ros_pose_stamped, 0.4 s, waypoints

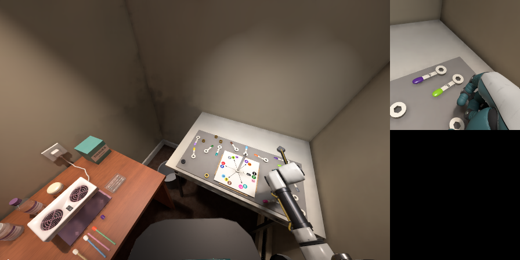R 410 -479 845, 37 9 -92, 16 -99 -3, 21, tips 16 21 107, 17 72 107, 6 43 74, -10 40 66, -21 39 60. Base. Camera 75 -7 1516, 70 -1 -71, -2 -100 0
pose: {position: {x: 0.4104, y: -0.4791, z: 0.8449}, orientation: {x: -0.978, y: -0.075, z: -0.193, w: 0.030}}
gripper: {position: 0.0213}
thumb: {thumb_x: 0.0165, thumb_y: 0.0215, thumb_z: 0.1067}
index: {index_x: 0.0166, index_y: 0.0723, index_z: 0.1075}
middle: {middle_x: 0.0064, middle_y: 0.0433, middle_z: 0.0741}
ring: {ring_x: -0.0099, ring_y: 0.0403, ring_z: 0.0659}
little: {little_x: -0.0211, little_y: 0.0390, little_z: 0.0599}
base: {forward: 0.0000, left: 0.0000, turn_left: 0.000}

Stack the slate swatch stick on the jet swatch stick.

pose: {position: {x: 0.3970, y: -0.5361, z: 0.8298}, orientation: {x: -0.965, y: 0.159, z: -0.204, w: -0.032}}
gripper: {position: 0.0214}
thumb: {thumb_x: 0.0159, thumb_y: 0.0214, thumb_z: 0.1067}
index: {index_x: 0.0165, index_y: 0.0722, index_z: 0.1075}
middle: {middle_x: 0.0064, middle_y: 0.0435, middle_z: 0.0738}
little: {little_x: -0.0216, little_y: 0.0387, little_z: 0.0600}
base: {forward: 0.0000, left: 0.0000, turn_left: -0.001}
